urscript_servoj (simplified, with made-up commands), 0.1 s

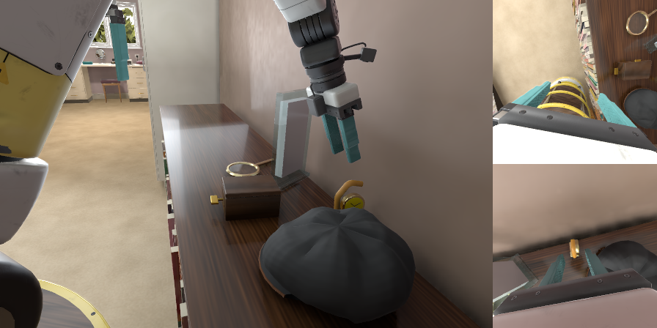R joints 16 23 -14 92 -25 48 51, 572 -518 182, 10 -37 -93, -92 -40 6, 48. L joints -30 15 -2 88 -8 82 29, 512 -18 323, 0 0 -100, 0 -100 0, 110. Camera -6 -387 384, 91 12 -39, 14 -99 3
right: servoj([0.2810, 0.3940, -0.2429, 1.6053, -0.4381, 0.8389, 0.8980])
right: rq_move(144)
left: servoj([-0.5161, 0.2589, -0.0344, 1.5327, -0.1356, 1.4253, 0.5071])
left: rq_move(0)

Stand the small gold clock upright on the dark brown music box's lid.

right: servoj([0.2516, 0.4369, -0.2886, 1.6318, -0.4695, 0.7555, 1.0376])
